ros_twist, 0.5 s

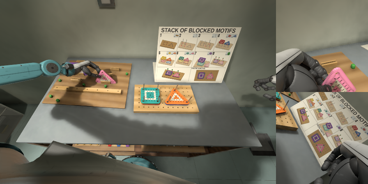R 556 -452 121, 8 9 -99, 71 69 12, 9, tips 18 30 107, 18 64 107, 7 43 74. L 522 338 76, 12 -66 -74, -98 -17 0, 4, tips 15 -39 123, 23 -59 125, 7 -57 124. Base. Head 14 55. Camera 158 17 522, 56 14 -82, 24 -97 0

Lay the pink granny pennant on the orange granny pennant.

right_twist: {linear: {x: 0.000, y: 0.000, z: 0.000}, angular: {x: 0.00, y: 0.00, z: 0.00}}
right_gripper: {position: 0.009}
right_thumb: {thumb_x: 0.000, thumb_y: 0.000, thumb_z: 0.000}
right_index: {index_x: 0.000, index_y: 0.000, index_z: 0.000}
right_middle: {middle_x: 0.000, middle_y: 0.000, middle_z: 0.000}
left_twist: {linear: {x: 0.000, y: 0.000, z: 0.000}, angular: {x: 0.00, y: 0.00, z: 0.00}}
left_gripper: {position: 0.002}
left_thumb: {thumb_x: 0.000, thumb_y: -0.001, thumb_z: -0.002}
left_index: {index_x: 0.000, index_y: 0.006, index_z: -0.001}
left_middle: {middle_x: 0.000, middle_y: 0.006, middle_z: -0.001}
cmd_vel: {linear: {x: 0.000, y: 0.000}, angular: {z: 0.000}}
head: {pan: 0.00, tilt: 0.00}
